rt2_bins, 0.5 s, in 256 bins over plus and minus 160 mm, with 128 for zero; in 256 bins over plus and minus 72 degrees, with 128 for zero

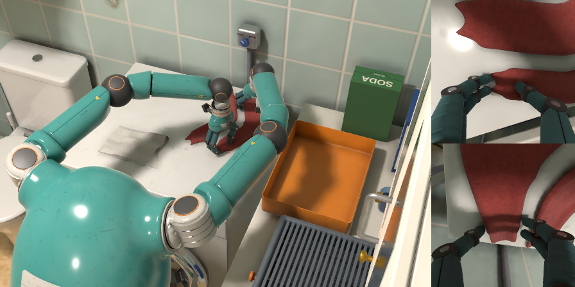R 752 -157 869, 35 24 -91, -45 89 6, 61, tips 0 -40 145, 12 40 147, -12 38 147. L 536 -130 867, 0 -1 -100, 89 -46 1, 40, tips 0 29 145, 12 -28 147, -12 -28 147. Base. Camera -610 -613 2181, 63 28 -72, 38 -93 -3

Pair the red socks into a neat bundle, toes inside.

0 128 128 128 128 128 128 163 128 133 128 128 126 128 128 122 128 128 128 128 128 128 128 206 128 125 128 128 134 128 128 133 128 128 128 128
